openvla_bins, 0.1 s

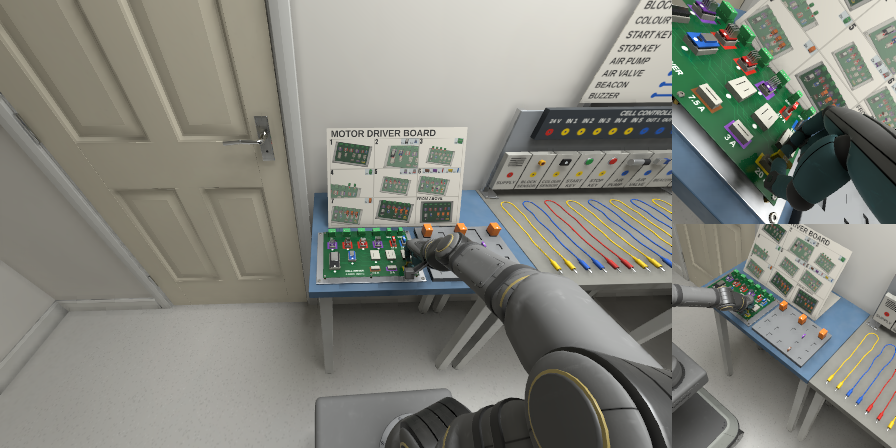R 193 108 659, -1 68 73, -13 -72 68, 0, tips 16 32 90, 16 45 92, 6 38 53. Base. Camera 550, 0 -74 -67

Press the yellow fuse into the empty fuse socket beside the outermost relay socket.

128 129 129 128 128 128 0 128 128 128 128 128 128 128 128 128 128 128 128
